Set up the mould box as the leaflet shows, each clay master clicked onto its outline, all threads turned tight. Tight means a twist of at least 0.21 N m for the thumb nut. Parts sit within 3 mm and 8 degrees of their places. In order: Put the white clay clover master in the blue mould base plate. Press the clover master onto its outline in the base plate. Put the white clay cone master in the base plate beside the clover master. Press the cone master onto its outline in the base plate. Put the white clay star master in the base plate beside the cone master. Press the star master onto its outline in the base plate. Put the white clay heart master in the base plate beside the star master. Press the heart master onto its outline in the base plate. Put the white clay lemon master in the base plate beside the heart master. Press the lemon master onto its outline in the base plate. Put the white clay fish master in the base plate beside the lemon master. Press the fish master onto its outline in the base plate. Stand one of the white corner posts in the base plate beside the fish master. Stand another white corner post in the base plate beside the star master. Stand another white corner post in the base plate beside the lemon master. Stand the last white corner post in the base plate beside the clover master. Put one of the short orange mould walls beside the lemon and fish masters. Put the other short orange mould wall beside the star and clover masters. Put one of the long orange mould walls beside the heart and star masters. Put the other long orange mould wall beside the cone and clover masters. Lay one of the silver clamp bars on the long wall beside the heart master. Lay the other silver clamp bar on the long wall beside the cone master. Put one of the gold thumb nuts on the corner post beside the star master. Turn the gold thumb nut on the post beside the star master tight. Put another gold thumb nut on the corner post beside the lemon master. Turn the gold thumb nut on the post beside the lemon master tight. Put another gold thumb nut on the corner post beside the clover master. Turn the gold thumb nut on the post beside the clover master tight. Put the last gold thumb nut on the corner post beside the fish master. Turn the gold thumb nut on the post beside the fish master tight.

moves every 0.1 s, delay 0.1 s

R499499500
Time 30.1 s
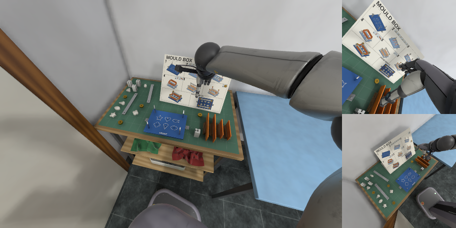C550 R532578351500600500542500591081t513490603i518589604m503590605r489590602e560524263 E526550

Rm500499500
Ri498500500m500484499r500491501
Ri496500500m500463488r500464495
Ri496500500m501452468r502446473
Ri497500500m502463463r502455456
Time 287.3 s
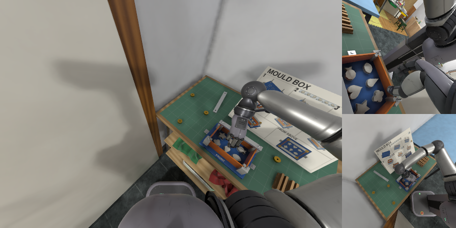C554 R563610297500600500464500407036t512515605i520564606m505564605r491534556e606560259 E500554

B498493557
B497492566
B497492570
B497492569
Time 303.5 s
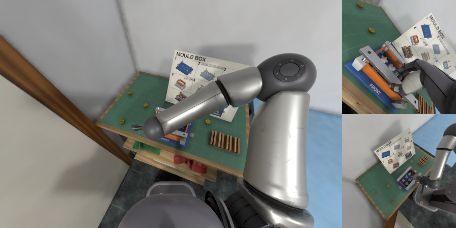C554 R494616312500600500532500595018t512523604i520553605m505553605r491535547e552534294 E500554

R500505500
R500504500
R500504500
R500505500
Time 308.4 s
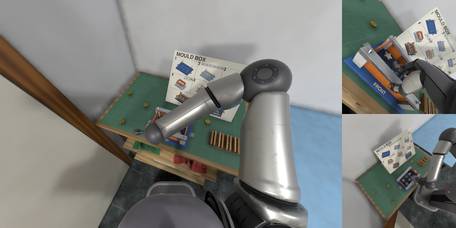C554 R495625313501600500534499594020t513521605i521554607m505554605r491536546e548538298 E500554

Rt500497500i500503500m500503500
Rt500496500i500504499m500504500
Rt500494500i500510499m500507500r500499502
Rt500496500i500508499r500499504
Rt500498500i500505500r500499504
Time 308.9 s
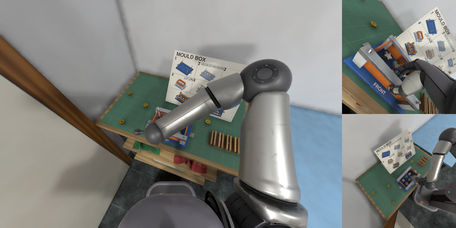C554 R495625313501600500534499594032t513516605i520562605m505560605r491536548e548538298 E500554

Rm500502500r500499505
Rr500499504
Rr500499504
Rr500499503
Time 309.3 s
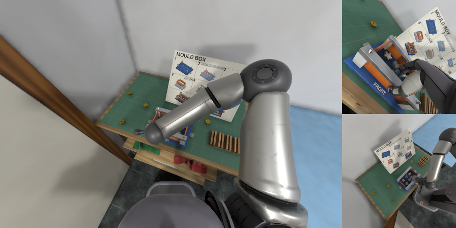C554 R495625313501600500534499594034t513516605i520563606m505562605r491534553e548538298 E500554

R499495499
R499488499
R499479499t500496500i499504500m500504501
R500473500
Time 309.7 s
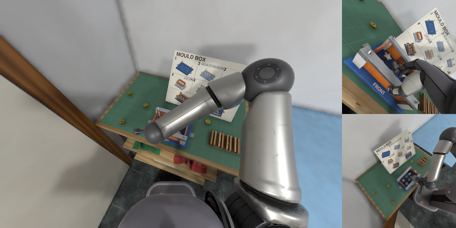C554 R494622313501600500534499594035t513515605i520563606m505563605r491534555e549537297 E500554

R500472500500500501500t500497500m500504500e513489491
R500477499i500501500
R500484499
R500490500
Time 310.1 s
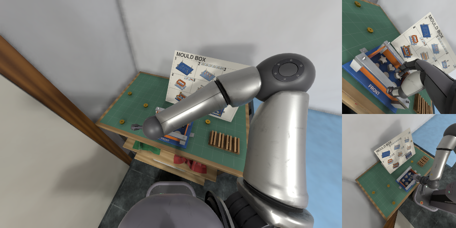C554 R495615313500600500534500594042t513512605i520567606m505567605r491534555e552533294 E500554

R499495500
hold
hold
hold
B501503500
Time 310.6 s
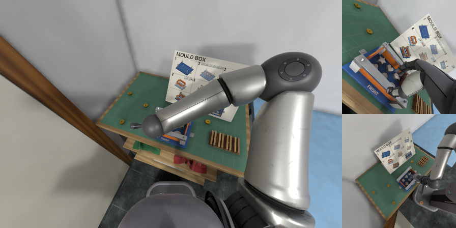C554 R494613313500600500534500594042t513512605i520566606m505567605r491534555e553533294 E500554

B504513500
B509526501
B514539502
B518549502
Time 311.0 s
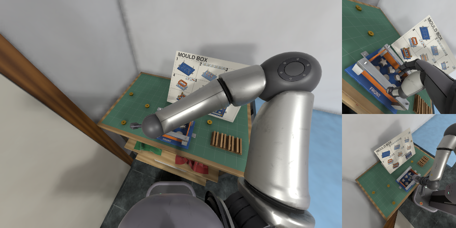C554 R494613313500600500534500594042t513512605i520566606m505567605r491534555e548533295 E500554

B520555502
B520557502
B520555502
B518550501
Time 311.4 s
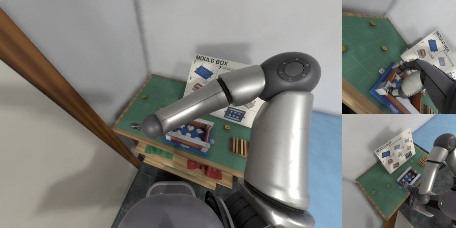C554 R494613313500600500534500594042t513512605i520566606m505567605r491534555e550533295 E500554

B515542501
B511531501
B506517501
hold
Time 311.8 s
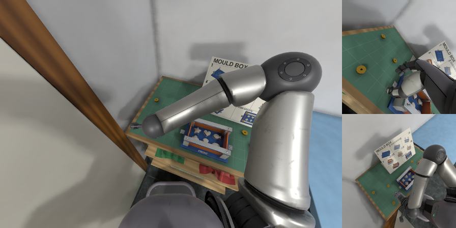C554 R495613313501600500534500594042t513512605i520566606m505567605r491534555e553533293 E500554

hold
hold
hold
hold
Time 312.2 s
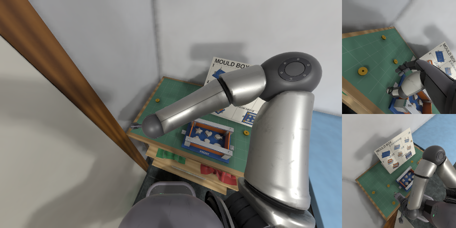C554 R494613313500600500534500594042t513512605i520566606m505567605r491534555e552533294 E500554

hold
hold
R497499510500498500500
R494499522500495500500
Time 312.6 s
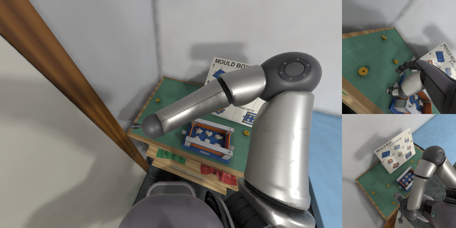C554 R494613313500600500534500594042t513512605i520566606m505567605r491534555e552533294 E500554

R489500539500491500500
R486500552500487500500e502512507
R484500561500485500500e500515509
R483499565501484500500e498518511
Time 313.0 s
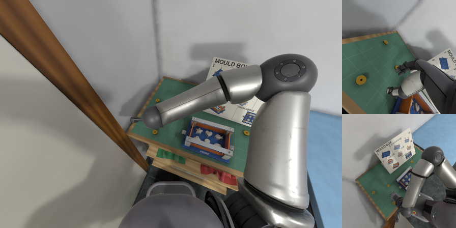C554 R491613325500600500524500597042t513512605i520566606m505567605r491534555e553536296 E500554

R483499567501483500500e494519512
R482499568501483500500e491520512
R482499568501483500500e487523513
R482500568501483501500
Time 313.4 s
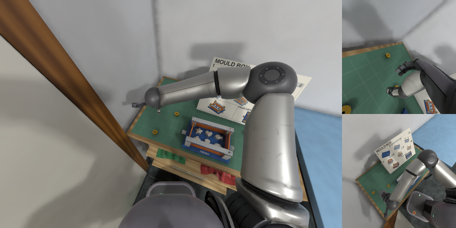C554 R485613346501600500507500600042t513512605i520566606m505567605r491534555e550542299 E500554

R483504567501484501500
R483510565501484501500
R485523557501486500500
R487534546501489500500
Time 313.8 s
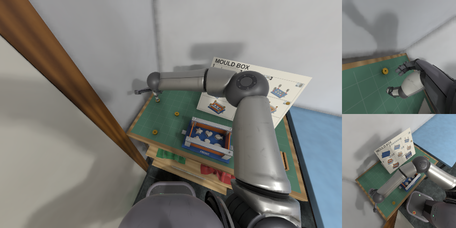C554 R480615366500600499489501599042t513512605i520566606m505567605r491534555e542552303 E500554

R491540531501492500500e478542509
R494538517
R497530508
R498520502
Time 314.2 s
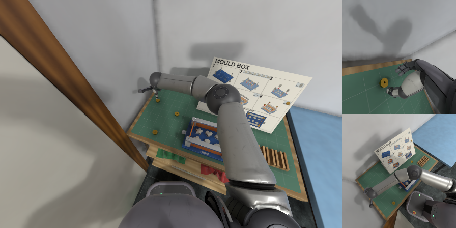C554 R477627376500600500481500598042t513512605i520566606m505567605r491534555e537563305 E500554

R499512500
R499507499
hold
R499501499
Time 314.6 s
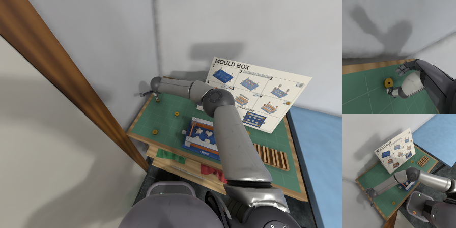C554 R477631377500600500480500598042t513512605i520566606m505567605r491534555e536565306 E500554

hold
R500500499
hold
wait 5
R501506497500501500500
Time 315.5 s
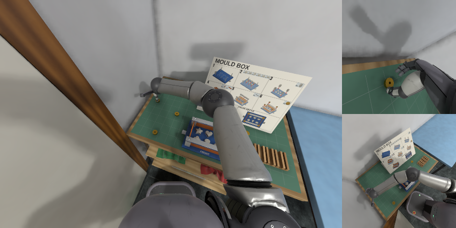C554 R477632377500600500480500598042t513512605i520566606m505567605r491534555e536565306 E500554

R502513496t500505500i500496500m500496500
R502517496i500495500m500495500
R501515498500501500500t500505500i500494500
R501511499t500505500i500494500m500495500
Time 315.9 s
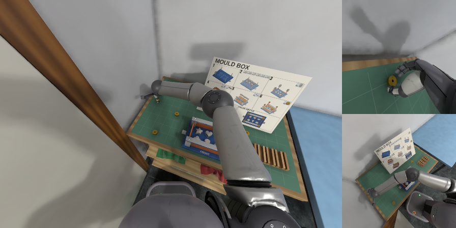C554 R478636376500600500481500598033t513516605i520562606m505563605r491534555e536567306 E500554

R500506499t500504500i500494500m500495500
Rt500504500i500494500
Rt500504500i500494500m500495500
Rt500505500i500494500m500496500
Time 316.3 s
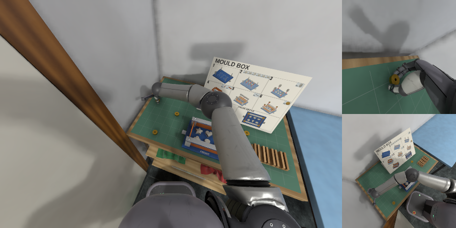C554 R478638376500600500482500598024t513520605i520556606m505557605r491534555e535568306 E500554

Rt500500499i500499499m500495500
Rt500502499i500497499m501500500
Rt501507498i499495498m500499499
R500497499t501513498i499494499m500498499r500500498
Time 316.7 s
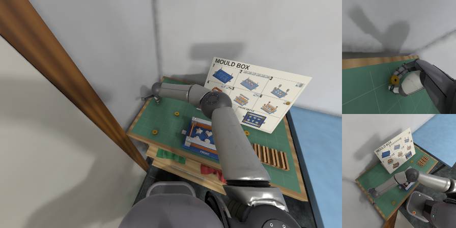C554 R478638376500600500482500598023t512520604i520554605m505556605r491534555e535567306 E500554

R500487499t501511498
R501473499m500496499r500500497
R503455496500498500500t501508498i499494498e516476497
R509443491500496500500r500500498
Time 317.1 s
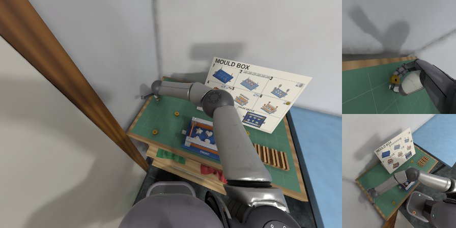C554 R478632376500600500482500598020t512522604i520554606m505556605r491534553e537564306 E500554

R521442481500491500500t501509498r500500498
R534450470500486500500m500496498r500500498
R545465460500481500500t501510498r500500498
R552480454500478500500t502512497i499494498m500495498r500501498e578482475
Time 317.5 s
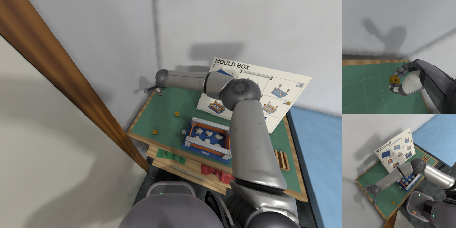C554 R487616369500600500470500595020t512521604i520553605m505555605r491534550e553552302 E500554

R555491450499476500500r500501498e579493470
R556496449499475500500r500501498e578501464
R557499448499475500500e573506459
R557499449500475500500e569511453
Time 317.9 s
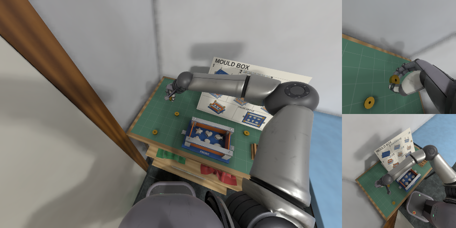C554 R505614354500600500446500584020t513522604i520553605m505555605r491535548e577551293 E500554

R556500449500476500500t501512497r500501499e563517450
R554501451500476500500
R549502454499478500500
R543503460499480500500
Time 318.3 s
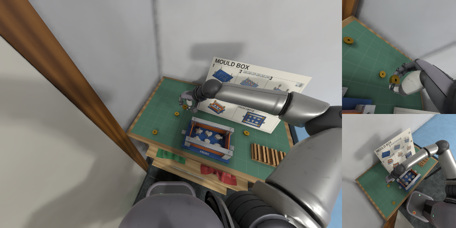C554 R522614339500600501427500568020t513522604i520553605m505555605r491536547e596556277 E500554

R532504470499485500500
R521505480499490500500
R512504489
R506504494500497500500
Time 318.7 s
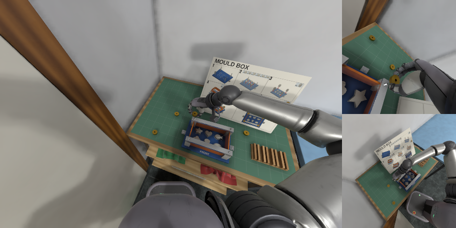C554 R531615332500600500418500558020t513522604i520553605m505555605r491536547e602560268 E500554

R503502496
R502501498
hold
R500500499
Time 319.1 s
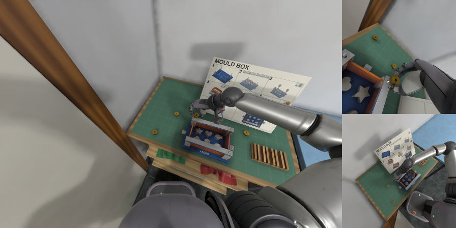C554 R532616331500600500417499556020t513522604i520553605m505555605r491536547e603561267 E500554

hold
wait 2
R498502500500500499500
R496505500500500498500
R496507500
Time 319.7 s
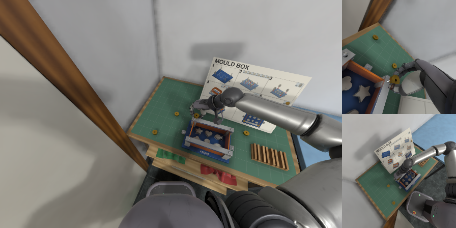C554 R532616331500600500417500556020t513522604i520553605m505555605r491536547e603561267 E500554

R497508500
R498507500
R499507500
hold
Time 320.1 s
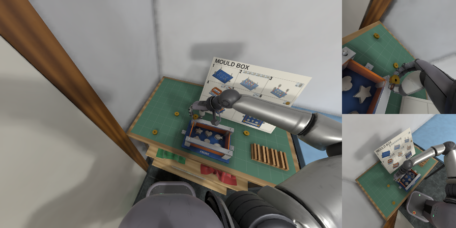C554 R531619331501600500417501556020t513522604i520553605m505555605r491536547e602561268 E500554

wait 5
R499500500
hold
hold
R499500500500508500500
R499500501500517500500
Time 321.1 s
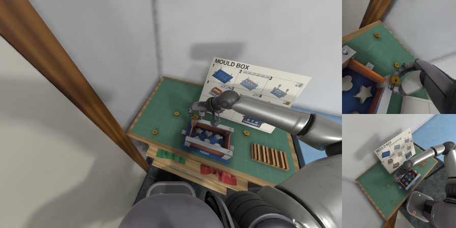C554 R531620331501600500418501557020t513522604i520553605m506555605r491536547e602561268 E500554

R499500501500530500500e500497498
R498500501500541500500
R499500501500549500500
R499500501501551500500e491496514
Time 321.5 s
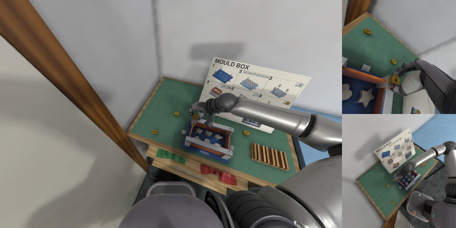C554 R531620331502600499440502580020t512522604i520553605m506555605r491536547e602559268 E500554

R499499501501546500500
R499500501502537500500t502509498i500496499m499496498
R499500501501524500500t501503500i500499500m500499500
R499500501501513500500t500499500i500501500m500501500
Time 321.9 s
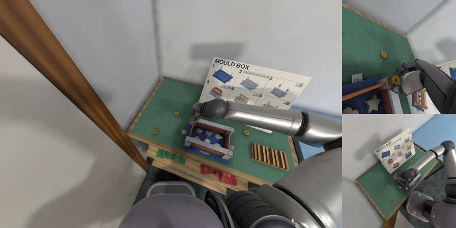C554 R531620331502600499479501598020t512522604i520553605m505555605r491536547e600558272 E500554

Rt500498500i500503500m500502500
Rt500497500i500504500m500504500
Rt500497500i500505500m500505500
Rt501494499i500508500m500506500r500499504
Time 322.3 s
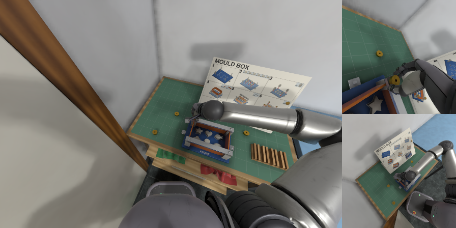C554 R531620332501600500490501599026t512518605i520556605m505558605r491536547e598558274 E500554

Rt501497500
Rr500500505
Rr500499505
R499499500500499500500
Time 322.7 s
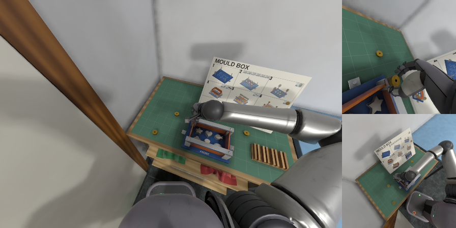C554 R531620332501600500490501599036t512515604i520563605m505563605r491535552e598558274 E500554

R499499499500492500500r500499503
R499499499500483500500
R499499499500470500500
R499499499500460500500
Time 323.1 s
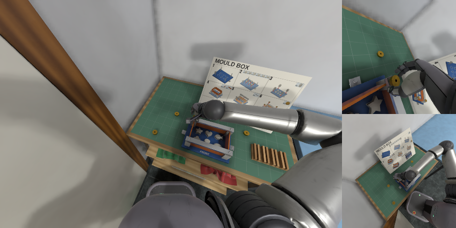C554 R531620331501600499483501599036t512515605i520564605m505563605r491534555e599558273 E500554

R500499499500460500500
R500499499501465501500
R503500497501477501500
R507501496500488502500
